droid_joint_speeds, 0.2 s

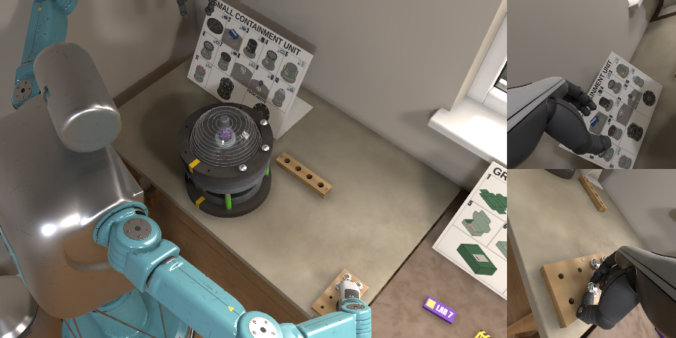R joints 81 78 -102 72 140 -41 -79, 473 -508 754, 0 0 -100, 75 66 0, 8, tips 17 29 106, 18 62 107, 7 43 72. L joints 128 56 -93 90 94 -75 19, 580 299 1122, 0 0 -100, -96 29 0, 49, tips 16 -15 124, 21 -79 125, 4 -79 125. Torso joints 232. Base. Camera 9 -752 2050, 34 46 -82, 81 -59 0

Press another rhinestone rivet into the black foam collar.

[0.01, 0.01, 0.00, 0.01, -0.01, 0.00, 0.01, 0.95, 0.000, 0.007, 0.001, 0.001, -0.007, 0.001, 0.000, 0.000, -0.013, 0.00, 0.00, 0.00, 0.00, 0.00, 0.00, 0.00, 0.49, 0.000, 0.000, 0.000, 0.000, 0.000, 0.000, 0.000, 0.000, 0.000, 0.000, 0.000, 0.000, 0.00]
